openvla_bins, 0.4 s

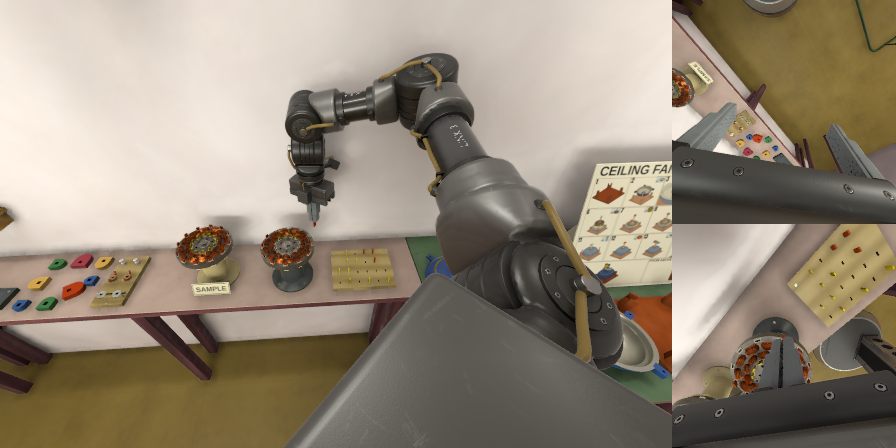R -62 -22 732, 0 73 68, 87 33 -36, 2. L -554 68 213, 0 73 68, -69 49 -53, 110. Base. Head -46 43. Camera 693, 0 -73 -68

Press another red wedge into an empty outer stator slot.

63 124 131 128 167 165 0 128 128 128 128 128 128 255 128 128 128 128 128
